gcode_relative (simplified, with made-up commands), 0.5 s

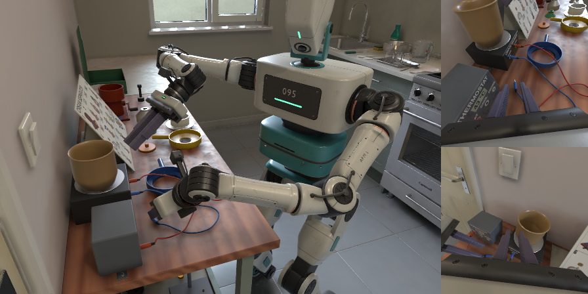R 569 -207 215, 82 -5 -58, -6 -100 0, 22. L 580 -79 61, 2 -70 -71, -100 -3 0, 32. Base. Camera 911 507 616, -61 -64 -48, -73 68 1

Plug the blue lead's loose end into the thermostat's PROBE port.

T2 G91 G1 X0.0 Y-15.2 Z-25.3 A0.0 B-0.1 C-0.4 S26.1
